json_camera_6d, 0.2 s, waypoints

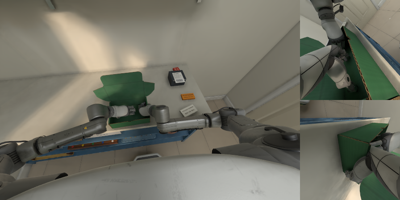R -23 41 752, 4 -40 92, -91 37 20, 9, tips 17 37 132, 25 64 137, 7 59 136, -11 56 131. L -168 100 731, -4 23 97, -97 22 -9, 92, tips 10 4 133, 23 -104 135, 7 -104 135, -11 -105 131. Base. Head -8 56. Camera 1480, 0 -56 -83
{"right": {"position": [-0.023, 0.041, 0.752], "rotation": [0.422, 0.839, 0.344, -0.906, 0.373, 0.202], "gripper": 0.009, "thumb": [0.017, 0.037, 0.132], "index": [0.025, 0.064, 0.137], "middle": [0.007, 0.059, 0.136], "ring": [-0.011, 0.056, 0.131]}, "left": {"position": [-0.168, 0.100, 0.731], "rotation": [0.240, 0.947, -0.212, -0.970, 0.225, -0.094], "gripper": 0.092, "thumb": [0.010, 0.004, 0.133], "index": [0.023, -0.104, 0.135], "middle": [0.007, -0.104, 0.135], "ring": [-0.011, -0.105, 0.131]}, "base": [0.000, 0.000, 0.000], "head": [-0.140, 0.979]}

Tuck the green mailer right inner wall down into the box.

{"right": {"position": [-0.017, 0.042, 0.762], "rotation": [0.418, 0.840, 0.346, -0.902, 0.337, 0.272], "gripper": 0.009, "thumb": [0.017, 0.036, 0.132], "index": [0.025, 0.065, 0.137], "middle": [0.007, 0.060, 0.136], "ring": [-0.011, 0.056, 0.131]}, "left": {"position": [-0.170, 0.106, 0.740], "rotation": [0.249, 0.942, -0.223, -0.967, 0.231, -0.104], "gripper": 0.089, "thumb": [0.010, 0.002, 0.134], "index": [0.024, -0.104, 0.135], "middle": [0.007, -0.104, 0.135], "ring": [-0.011, -0.106, 0.131]}, "base": [0.000, 0.000, 0.000], "head": [-0.140, 0.976]}
